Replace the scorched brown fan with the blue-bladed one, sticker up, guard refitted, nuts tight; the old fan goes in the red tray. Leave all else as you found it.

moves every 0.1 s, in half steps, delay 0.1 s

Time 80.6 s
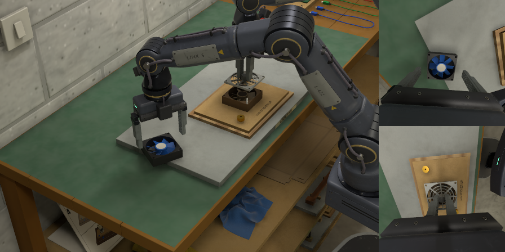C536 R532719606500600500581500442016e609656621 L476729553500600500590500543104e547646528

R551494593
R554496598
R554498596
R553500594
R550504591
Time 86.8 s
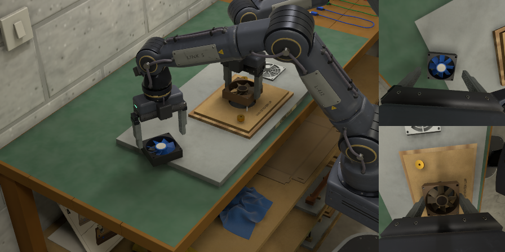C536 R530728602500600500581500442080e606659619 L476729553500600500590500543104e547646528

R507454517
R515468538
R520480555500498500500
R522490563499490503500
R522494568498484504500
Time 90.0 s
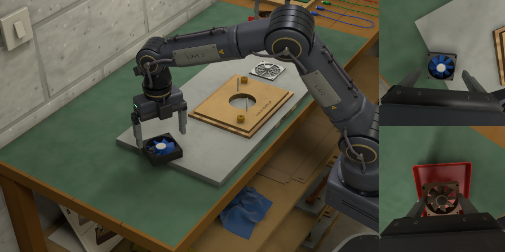C536 R560727703492599490599507490080e631669665 L476729553500600500590500543104e547646528

R500528496 L500524500
R499542494 L500532500
R499544494 L500530500
R502536495 L502526499
R501524497 L503520501
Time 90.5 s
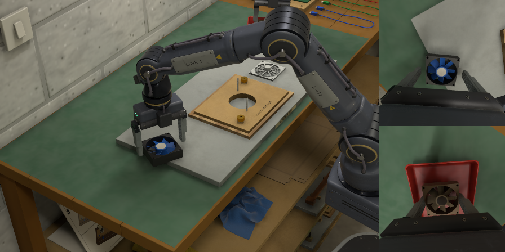C536 R560736702492599490599507490080e631670666 L475735553500600500590500543104e545647529

R501510497 L503512501
hold
L502500499
R502500499
hold
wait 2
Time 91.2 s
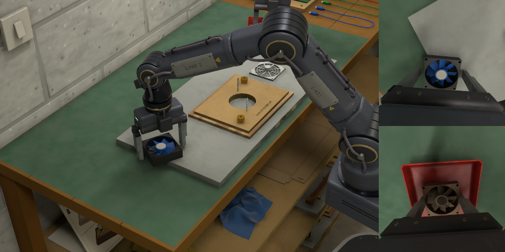C536 R559738701492599490599507491080e631671667 L475738553500600500590500543104e544648529

R502500499500500500513 L502498499500500500460
L502498499500500500460
L502498499500500500460
R502500499501500502500
L502498499500500500460
L503498501500500500460
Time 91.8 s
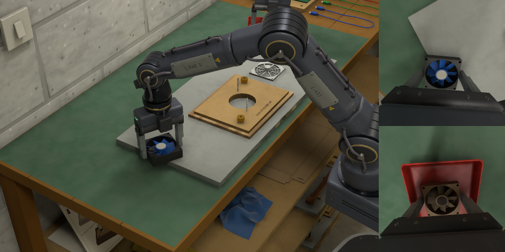C536 R559738701492599490599507491093e631671667 L475738553500600500590500543080e544648529

L503498501500500500490
L503498501500500500490
R502488499 L502488499501500502490
R502470499 L502468499
R502446499 L503440498
R503428501 L502416499
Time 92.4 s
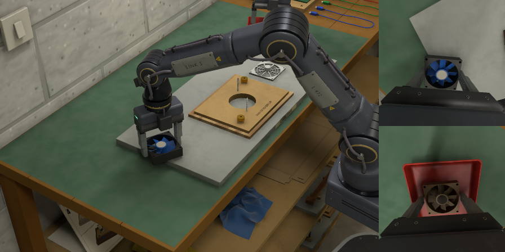C536 R559736701492599490599507491093e631670666 L475735553500600500590500543080e545648529

R502428495 L505414502
R500442484 L511430507
R497466463502506499500 L526458522499496498500
R493480435502516496500 L550476543499490498500
R491490411504526495500 L570488559500484500500
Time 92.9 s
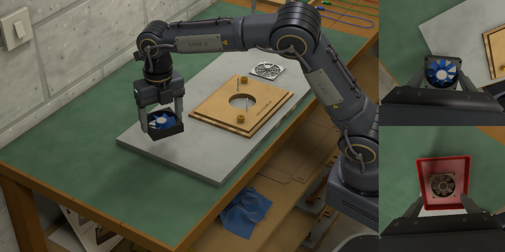C536 R559721698492599491599507489093e631665662 L478718555500600500590500544079e550644528

R489494400504530495500 L582492568500478500500
R489496396504530495500 L585494573500474500500
R486500395504530495500 L586494575500476500500
R488500394503530494500 L586494575502478499500
R489500391503532494500 L586494575502476499500
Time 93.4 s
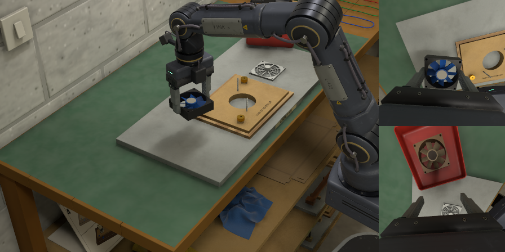C536 R555720673494600497594504465093e634654652 L497716572499600500580501560079e559639527

R488500399503532494500 L585494573502476499500
R489504403503528494500 L586494575500476500500
R492514424502520495500 L585494573500476500500
R496526452 L582496571500474500500
R500534475 L570498559502480499500
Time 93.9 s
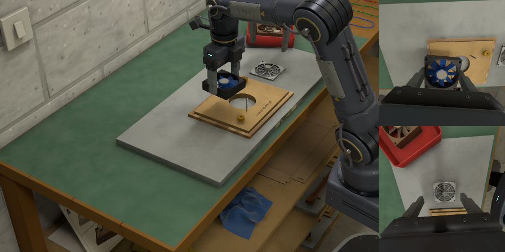C536 R552721648500600501582501443093e630649641 L519715592499600500566500575079e563637530

R502532492 L548500540502490499500
R502526496 L529502523
R503516501 L516502512
hold
L503498501500500500500
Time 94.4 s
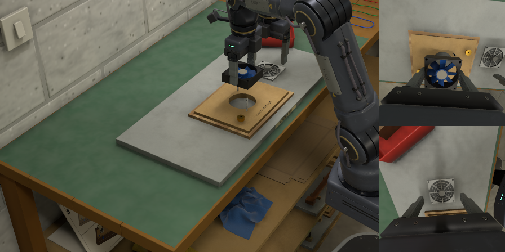C536 R552729645500600500582500442093e628650641 L530716602500600500558500581079e563637533

R502498499
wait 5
L502514499
L502530499
L502536499
L502528499
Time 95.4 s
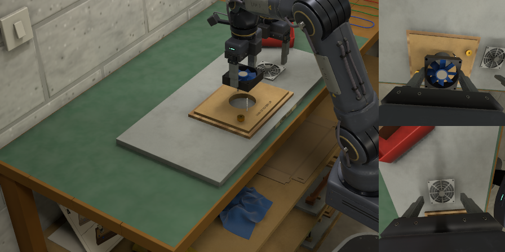C536 R552729645500600500582500442093e628650641 L530719602500600500558500581079e563637534

L501520497
L500516500
L502510499
hold
hold
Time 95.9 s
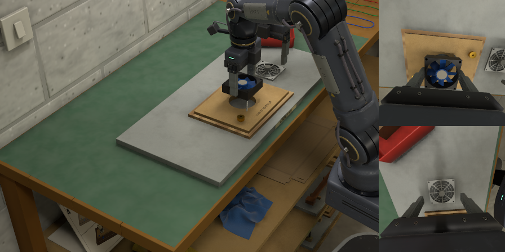C536 R552729645500600500582500442093e628650641 L530725602500600500558500581079e562638536

hold
R502506499500500500460 L502510499
R502514499500500500460 L502524499
R502518499500502500460 L502534499
R500516500 L503534501
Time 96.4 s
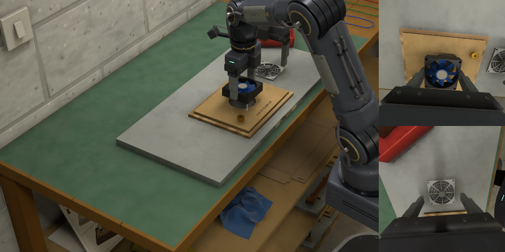C536 R552731645500600500582500442093e627650641 L530728602500600500558500581079e561638536

R502516499 L503528501
R503518501500500500460 L502518499
R502520499500500500467 L502508499
R502522499 L502502499
R503516498
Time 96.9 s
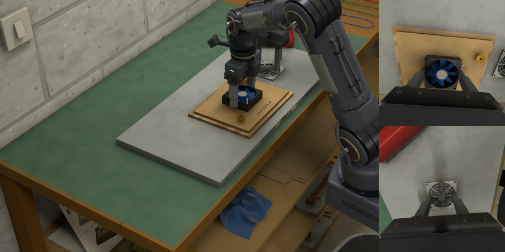C536 R552736645500600500581500442049e626651642 L530734602500600500558500581079e560639539

R503508501
hold
hold
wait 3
R502498499501500502466 L502500499500500500521
hold
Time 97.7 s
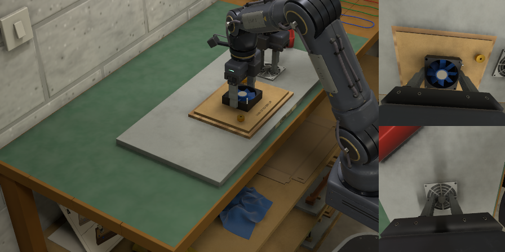C536 R552738645500600500581500442034e626652643 L530734602500600500558500581079e559639539

hold
hold
hold
hold
R502488499 L503488501
R502468499 L503470501
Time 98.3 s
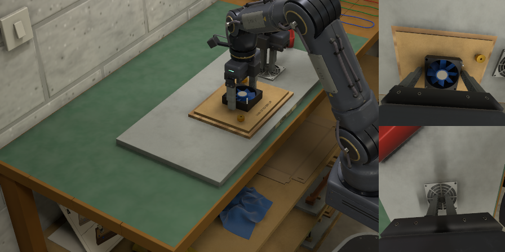C536 R552738645500600500581501442016e626652642 L530734602500600500558500581100e559639539

R502442499 L502446499
R502420499 L501424497
R500418496 L496414484
R499432489 L486418464
R488456470 L475436440
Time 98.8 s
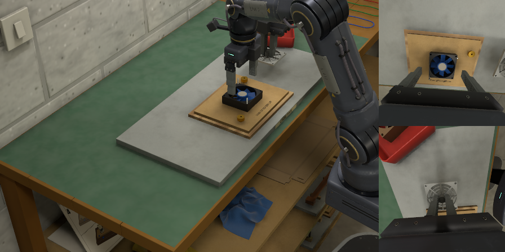C536 R552723645499600500581501442016e629649640 L529720601500600500558500581100e563637534

R473476444 L466456420
R460490421 L461470407
R453492409 L459478404
R452492403 L459480404
R451494401 L460480405
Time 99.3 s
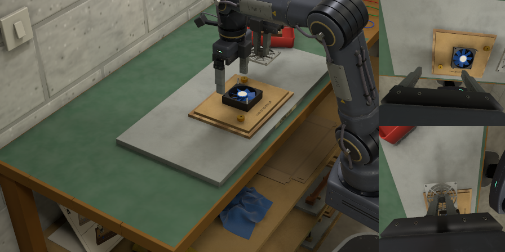C536 R544717630500600501581500441016e622650633 L520708581500600500558499581100e569636521

R453494405 L460482405
R455496408 L460482405
R461498423 L460480405
R474500446 L460480405
R488500470498500501500 L461480407
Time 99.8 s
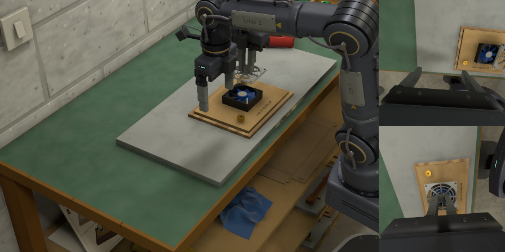C536 R532716606500600501581500442016e609656620 L509704556500600501558499581100e575636513

R497500486 L464482412
R500500496 L470484427
L479488447
L490492471
L498496488
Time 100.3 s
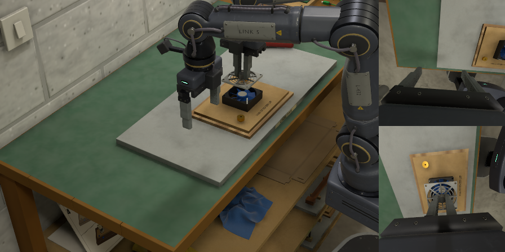C536 R529716602500600500581500442016e607657618 L500700536500600500558500581100e575636513

hold
hold
hold
hold
R504514500
R504530500
